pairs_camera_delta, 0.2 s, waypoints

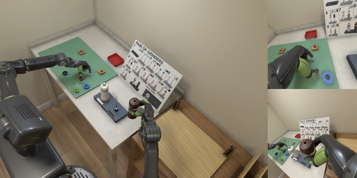R 5 92 1000, -66 -8 75, 65 -57 51, 41, tips 16 17 124, 24 73 125, 6 73 125, -10 43 56, -22 42 51. L -324 -102 1392, 26 73 63, -48 66 -58, 32, tips 15 -14 125, 15 -80 126, 6 -44 74, -10 -40 66, -21 -39 60. Base. Camera 1113, 7 -63 -78

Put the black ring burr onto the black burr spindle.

R: position x=+0 y=+0 z=+0 grip=-15 thumb thumb_x=+3 thumb_y=+32 thumb_z=-9 index index_x=-2 index_y=-15 index_z=-3 middle middle_x=-1 middle_y=-16 middle_z=-6 ring ring_x=+0 ring_y=-1 ring_z=+0 little little_x=+1 little_y=-1 little_z=+1 | L: position x=-48 y=-14 z=+5 rotation rx=-0.1 ry=+0.0 rz=+0.1 grip=+1 thumb thumb_x=+0 thumb_y=+1 thumb_z=+0 index index_x=+0 index_y=+0 index_z=+0 middle middle_x=+0 middle_y=+0 middle_z=+0 ring ring_x=+0 ring_y=+0 ring_z=+0 little little_x=+0 little_y=+0 little_z=+0 | base forward=+0 left=+0 turn_left=+0.0
